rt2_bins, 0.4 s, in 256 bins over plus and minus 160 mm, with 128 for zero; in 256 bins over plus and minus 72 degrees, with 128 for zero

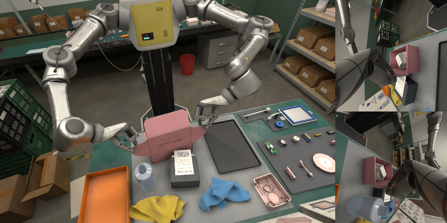R 730 -200 190, 36 44 -82, -77 64 1, 1, tips 16 36 135, 18 60 136, 7 47 80, -11 44 71. L 702 95 192, 44 -37 -82, 64 77 0, 0, tips 16 -38 135, 17 -61 136, 7 -47 80, -11 -43 71. Base. Camera 1095 -90 733, -69 7 -72, 20 98 -9

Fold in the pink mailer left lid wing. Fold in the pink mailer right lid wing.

0 128 131 123 128 128 128 255 128 136 125 128 121 125 128 128 126 128 128 126 129 124 124 127 129 128 255 129 116 125 129 134 125 129 128 125 128 128 126 128 128 128
